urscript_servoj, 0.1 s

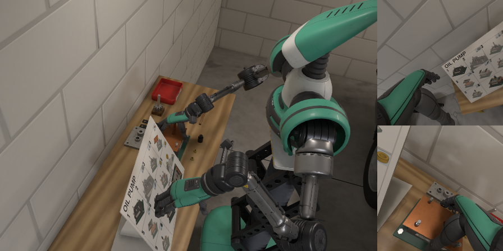R joints 26 35 -52 114 9 -77 71, 447 -88 57, 4 13 -99, 98 -18 1, 96, tips 15 -13 123, 21 105 124, 4 106 125, -13 107 122, -27 104 102. L joints 2 57 41 118 66 -101 4, 373 465 342, 0 0 -100, -100 0 0, 96, tips 15 12 123, 21 -106 124, 4 -106 125, -13 -107 122, -28 -104 102. Torso joints 369. Base. Camera 390 1023 1132, 0 -74 -67, -99 -9 11
servoj([0.4492, 0.6184, -0.9150, 1.9851, 0.1532, -1.3481, 1.2353]) # right
rq_move(0) # right
set_thumb([0.015, -0.013, 0.123]) # right
set_index([0.021, 0.105, 0.124]) # right
set_middle([0.004, 0.106, 0.125]) # right
set_ring([-0.013, 0.107, 0.122]) # right
set_little([-0.027, 0.104, 0.102]) # right
servoj([0.0308, 0.9893, 0.7168, 2.0534, 1.1563, -1.7675, 0.0687]) # left
rq_move(0) # left
set_thumb([0.015, 0.012, 0.123]) # left
set_index([0.021, -0.106, 0.124]) # left
set_middle([0.004, -0.106, 0.125]) # left
set_ring([-0.013, -0.107, 0.122]) # left
set_little([-0.028, -0.104, 0.102]) # left
set_torso([0.369])
set_base([0.000, 0.000, 0.0000])

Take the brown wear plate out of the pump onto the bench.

rq_move(30) # right
set_thumb([0.015, -0.003, 0.124]) # right
set_index([0.021, 0.094, 0.125]) # right
set_middle([0.004, 0.094, 0.125]) # right
set_ring([-0.013, 0.096, 0.122]) # right
set_little([-0.027, 0.095, 0.107]) # right
